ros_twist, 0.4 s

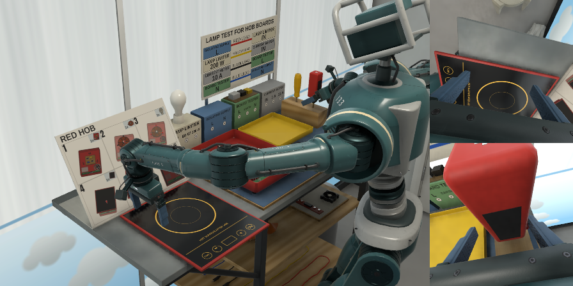R 366 -641 122, 76 -28 -59, -34 -94 1, 90. L 557 340 122, -6 -17 -98, 94 -35 0, 110. Base. Camera -119 1390 986, 37 -81 -46, -91 -41 0

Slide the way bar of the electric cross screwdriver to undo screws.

right_twist: {linear: {x: 0.008, y: 0.021, z: 0.000}, angular: {x: 0.00, y: 0.00, z: 0.00}}
right_gripper: {position: 0.090}
left_twist: {linear: {x: 0.001, y: -0.001, z: 0.000}, angular: {x: 0.00, y: 0.00, z: 0.00}}
left_gripper: {position: 0.110}
cmd_vel: {linear: {x: 0.000, y: 0.000}, angular: {z: 0.000}}
